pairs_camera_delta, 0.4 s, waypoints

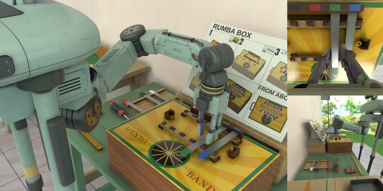R 190 115 876, 0 87 50, 65 37 -66, 29. Base. Camera 737, 0 -87 -50

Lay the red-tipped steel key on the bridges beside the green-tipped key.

position x=-14 y=-57 z=+5 rotation rx=-0.1 ry=-9.9 rz=-5.8 | base forward=+0 left=+0 turn_left=+0.0
